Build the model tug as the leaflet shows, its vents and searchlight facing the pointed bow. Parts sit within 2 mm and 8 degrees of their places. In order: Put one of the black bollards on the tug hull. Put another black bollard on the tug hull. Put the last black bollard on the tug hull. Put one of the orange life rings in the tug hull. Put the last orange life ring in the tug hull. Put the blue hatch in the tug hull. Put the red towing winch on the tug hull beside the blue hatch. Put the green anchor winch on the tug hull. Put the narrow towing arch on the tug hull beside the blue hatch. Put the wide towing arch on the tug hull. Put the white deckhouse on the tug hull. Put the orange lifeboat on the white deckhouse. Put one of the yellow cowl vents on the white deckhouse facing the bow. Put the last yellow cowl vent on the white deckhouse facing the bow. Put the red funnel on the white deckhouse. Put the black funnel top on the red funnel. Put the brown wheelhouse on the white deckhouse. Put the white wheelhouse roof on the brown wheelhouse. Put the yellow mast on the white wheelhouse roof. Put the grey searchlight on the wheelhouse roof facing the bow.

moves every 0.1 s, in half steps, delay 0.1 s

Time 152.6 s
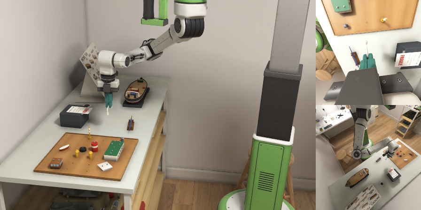C523 R445678672500600500401500514004e499626741

R519500575500538500500
R520500576500538500500
R522498575500538500500
R520498576501538499500
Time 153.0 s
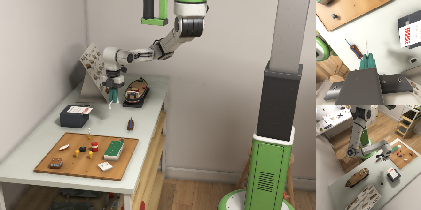C523 R449678688500600499409500542004e515627746

R519500575501538499500
R519500575500538500500
R520498576500538500500
R520498576500538500500
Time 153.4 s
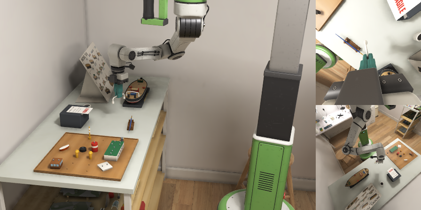C523 R453678705500600499425500566004e528627749

R520500576501538499500
R519500575501538499500
R519500575501538501500
R520500573501538501500
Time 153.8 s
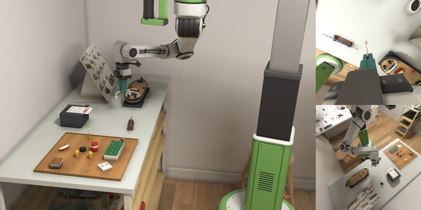C523 R457678721500600500446500584004e539627749

R522500575500538500500
R519498575500538500500e533494500
R519498575500538500500
R520498576501538499500
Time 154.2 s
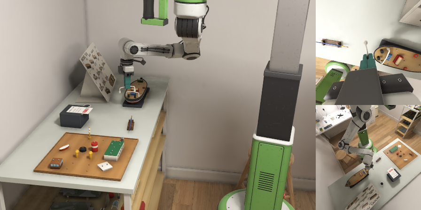C523 R462678737500600500472500596004e547627748

R522500575501538499500
R520500573500538500500
R520502573500536500500
R517508563500530500500
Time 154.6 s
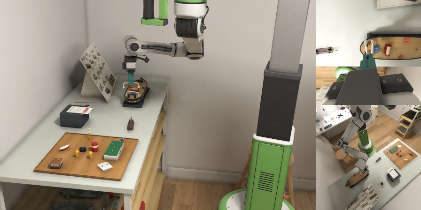C523 R466678753500600500501500600004e551627747

R513514550501520501500
R507522529503510500500e506502497
R502526511500504500500e500504497
R499518501
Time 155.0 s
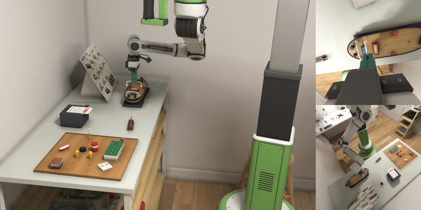C523 R468682762500600500514500599004e552628747

R500506500
hold
hold
hold
R500514500
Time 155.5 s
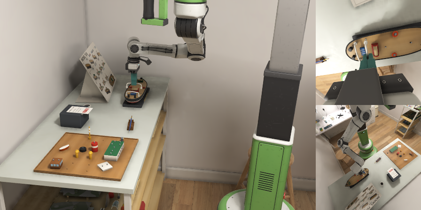C523 R468683762500600500514500599004e552628746

R499530499
R499532499
R501526499
R500518500
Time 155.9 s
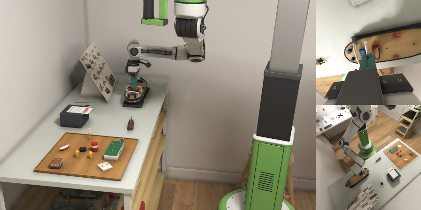C523 R468689762500600500514500599004e552631745

R500512500
hold
hold
hold
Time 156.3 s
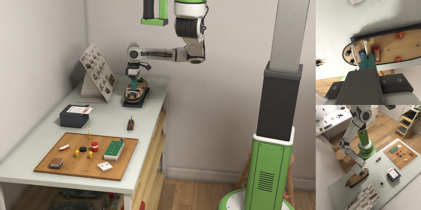C523 R468691762500600500514500599004e552631744

R500502500501500499511
R500504500
R500504500500500500500
hold
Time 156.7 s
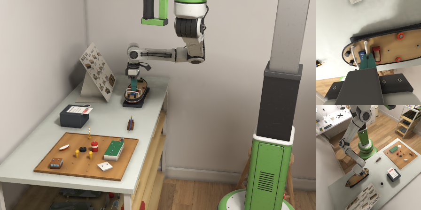C523 R468692762500600500514500599008e552631744

hold
hold
hold
hold
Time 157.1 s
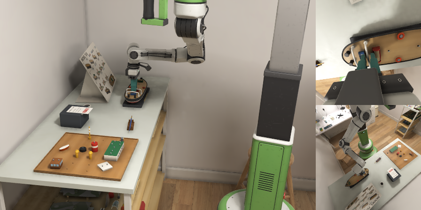C523 R468692762500600500514500599015e552631744

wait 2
R501482499
R500466497
R498462486500498500500
R496470469500492500540
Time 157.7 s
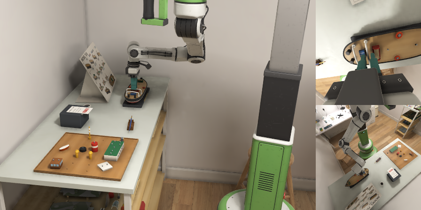C523 R468687762500600500514500599015e552630745

R495482440500482500540e504496502
R494494416500474500540e501502499
R491500400500470500540e495510494
R489500392500468500540e486514494
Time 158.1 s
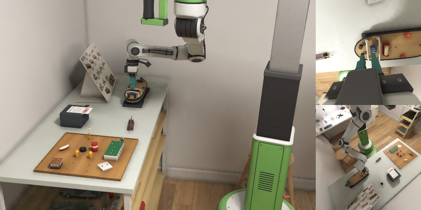C523 R467684748500600501499499600029e552631745

R489500389500466500533e480512496
R492500389499464499500
R491500392499464499500
R490500390499466499500
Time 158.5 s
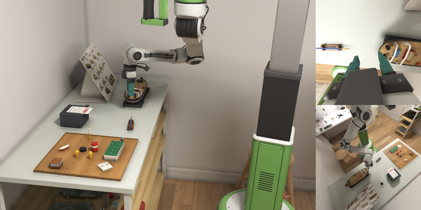C523 R465684724500600501474499596065e547633744

R489500389499466501500e450510499
R490500388499466501500e434488514
R490498390500466500500e424488512
R490498390500464500500
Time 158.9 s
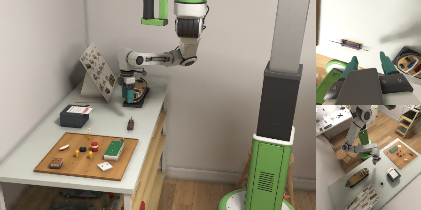C523 R463684700500600501450499587067e533633745

R490500390499464499500
R490500390499466499500e405504481
R490500390499466501500e393490480
R490500390499466501500e395498468
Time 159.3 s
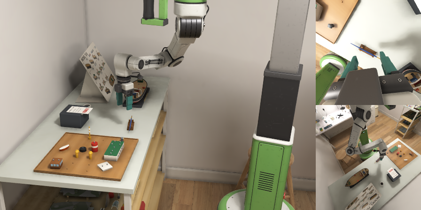C523 R460684677500600500429500571067e512634741

R490500390500466500500e399510451
R490500390500466500500e388492447
R492500389499464501500e390488440
R490498390499464501500e405498427
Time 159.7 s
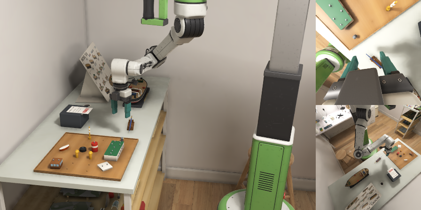C523 R458684653500600501413500550067e489633730

R490500390499466499500e418508415
R490502390499466499500e425506408
R491512392500468500500e434506409
R491524400499472501500
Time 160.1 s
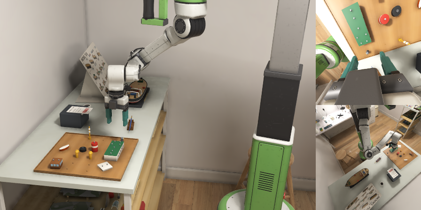C523 R456685630501600501403500526067e472634710

R491540422499482501500
R496550447
R499548474
R498536491
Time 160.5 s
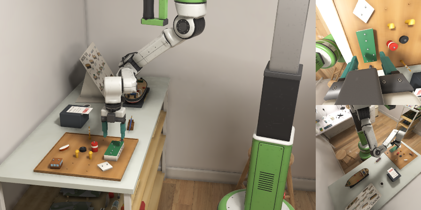C523 R455694615500600501401500515067e469638698

R500520500
hold
hold
hold
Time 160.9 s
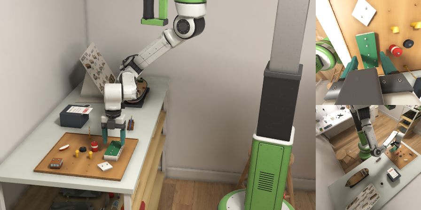C523 R455698614500600500401500516067e470639698

R499518501
R499536501
R500544500
R500540500500500500497
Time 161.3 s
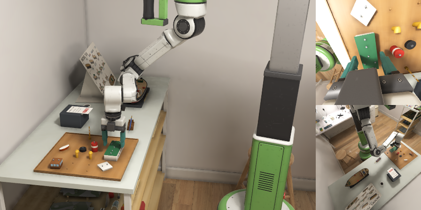C523 R455704614500600500401500516067e471641698

R501528501
R500514500
hold
R500500500500500500497
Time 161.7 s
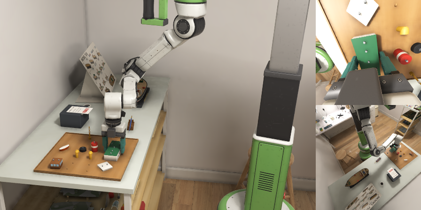C523 R455708614500600500401500516064e472642698

hold
R500498500500500500497
R500498500
R500498500500500500497
